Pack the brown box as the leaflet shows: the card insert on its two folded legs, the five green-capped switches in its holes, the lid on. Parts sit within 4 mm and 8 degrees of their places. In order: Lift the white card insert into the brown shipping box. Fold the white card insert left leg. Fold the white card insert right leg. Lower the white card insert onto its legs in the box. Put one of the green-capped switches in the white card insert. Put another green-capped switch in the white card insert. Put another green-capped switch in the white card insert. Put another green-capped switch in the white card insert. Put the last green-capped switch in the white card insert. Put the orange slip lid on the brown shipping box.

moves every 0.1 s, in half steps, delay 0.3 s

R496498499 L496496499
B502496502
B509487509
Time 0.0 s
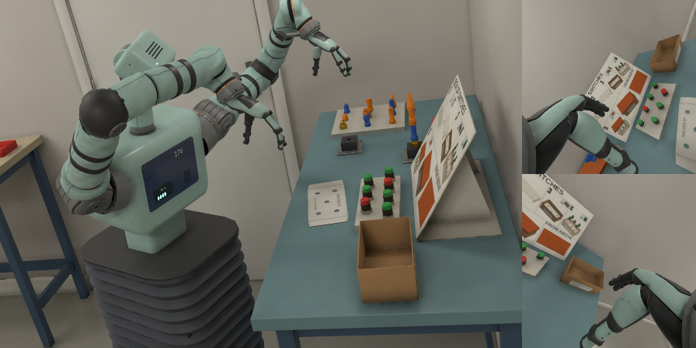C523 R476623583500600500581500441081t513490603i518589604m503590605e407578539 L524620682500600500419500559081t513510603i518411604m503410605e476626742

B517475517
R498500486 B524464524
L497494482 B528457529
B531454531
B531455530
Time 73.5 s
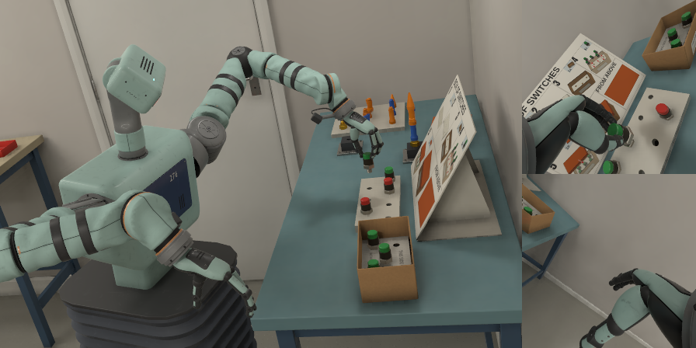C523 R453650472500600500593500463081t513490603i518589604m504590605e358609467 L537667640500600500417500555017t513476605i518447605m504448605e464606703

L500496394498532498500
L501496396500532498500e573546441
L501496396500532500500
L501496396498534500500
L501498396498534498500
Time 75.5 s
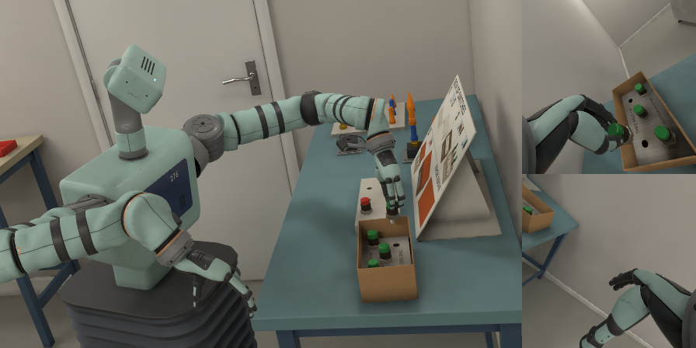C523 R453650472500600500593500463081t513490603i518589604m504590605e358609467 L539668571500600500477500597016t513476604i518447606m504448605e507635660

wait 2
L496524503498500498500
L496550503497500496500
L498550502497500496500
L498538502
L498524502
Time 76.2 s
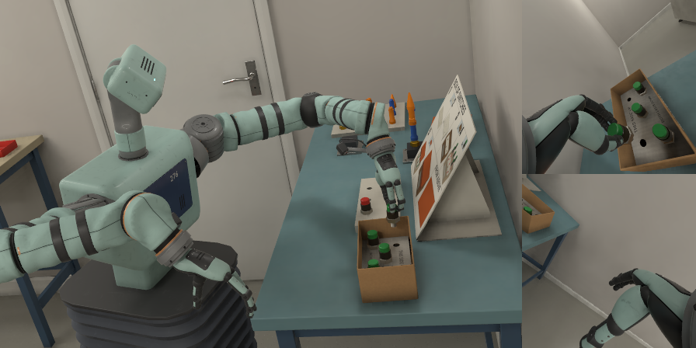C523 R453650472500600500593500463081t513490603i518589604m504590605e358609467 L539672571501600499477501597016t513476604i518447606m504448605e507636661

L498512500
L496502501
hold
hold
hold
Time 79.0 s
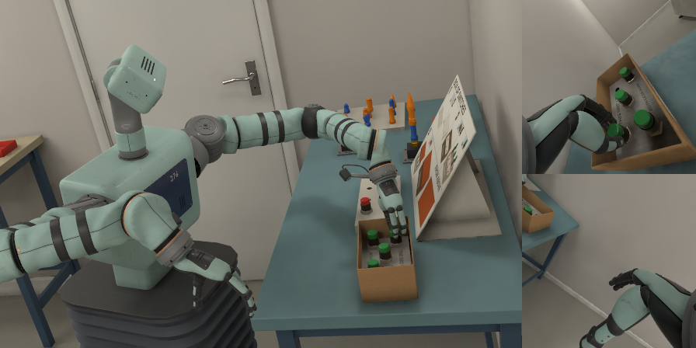C523 R453650472500600500593500463081t513490603i518589604m504590605e358609467 L539686571502600499477502597019t512478605i518445606m503447605e506645662

Lt501506500i500494500m500493500
Lt501503500i499496500
hold
hold
hold
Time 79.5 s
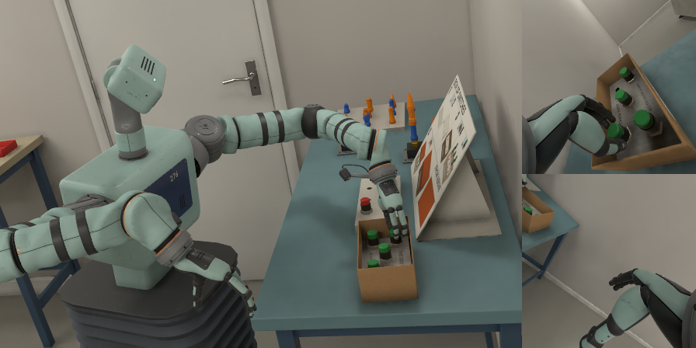C523 R453650472500600500593500463081t513490603i518589604m504590605e358609467 L539686571502600499477502597031t513483605i519439606m503440605e506645662

L498496500
L498494500
L498488502500498500500
L498462502500490500500
L499438504500478500500
L499436518500472500500
L502450536500472500500
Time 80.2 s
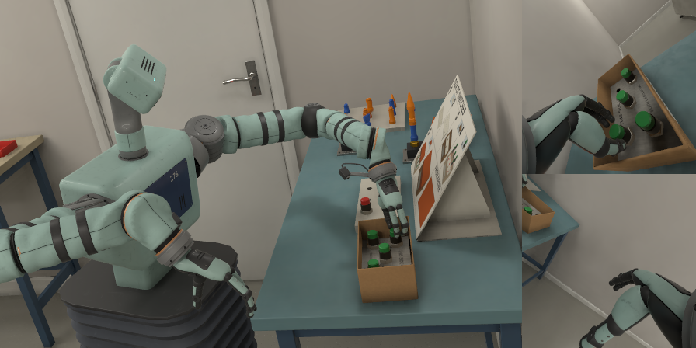C523 R453650472500600500593500463081t513490603i518589604m504590605e358609467 L539684571502600499476502597032t513483605i518439606m503438605e506644662

L508472561500472500500
L512492585500472502500
L514500597500474502500
L513502601500474500500
L513504599500472500500
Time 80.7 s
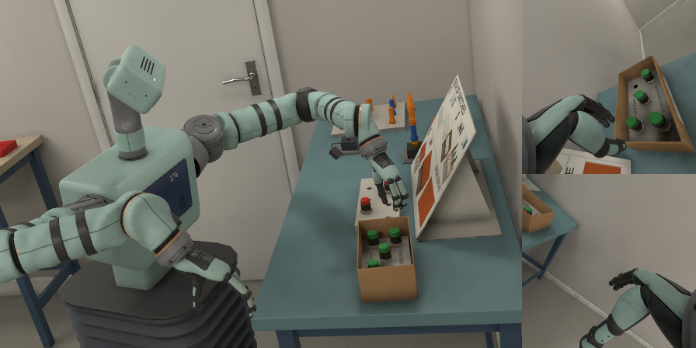C523 R453650472500600500593500463081t513490603i518589604m504590605e358609467 L540672581502600499451502587032t513483605i518439606m503438605e504635669

L513504599500472502500
L512502597500472502500
L512502597500472502500
L513502599502472502500
L513502599502472502500
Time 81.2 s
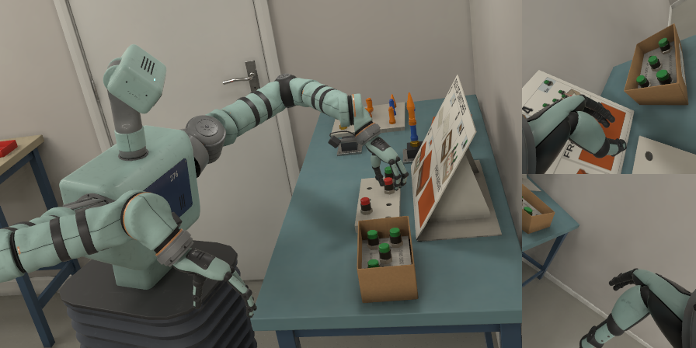C523 R453650472500600500593500463081t513490603i518589604m504590605e358609467 L544674609502600499430502572032t513483605i518439606m503438605e492628688

L512502597500472500500
L513502599500472500500
L513504603500472500500
L516504605500472500500
L512510595502472502500
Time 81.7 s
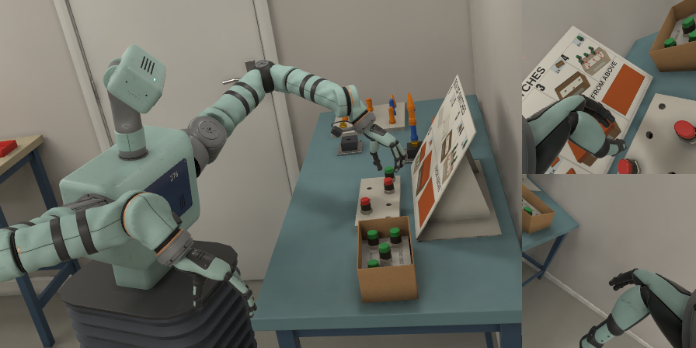C523 R453650472500600500593500463081t513490603i518589604m504590605e358609467 L548675636501600499414501550032t513483605i518439606m503438605e478618699

L509516578502472502500
L506528548500472500500
L501536520500474500500
L499524506502484500500
L498506502
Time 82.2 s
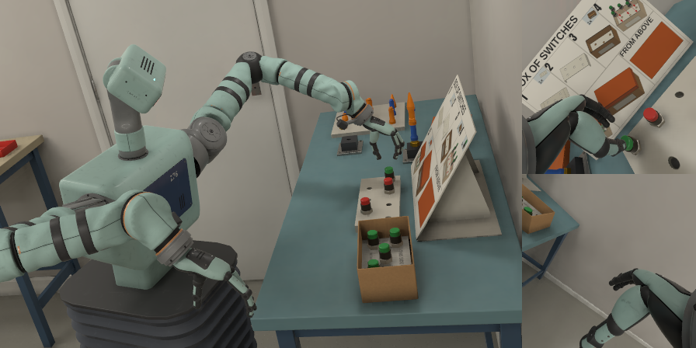C523 R453650472500600500593500463081t513490603i518589604m504590605e358609467 L552679661500600500403500525032t513483605i518439606m503438605e469611702

hold
hold
hold
hold
L498498498
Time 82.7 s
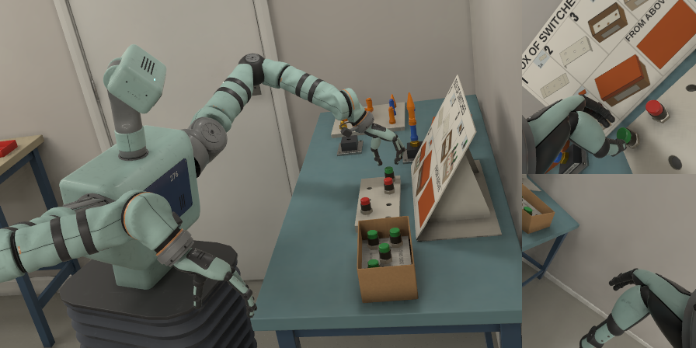C523 R453650472500600500593500463081t513490603i518589604m504590605e358609467 L552684662500600500401500516032t513483605i518439606m503438605e470612702

hold
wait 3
L496514501t500494500i500506500m500504500
L496528501t500493500i500507500m500505500
L498524500i500507500m500505500
L498514502500498500500t500495500i500507500m500505500
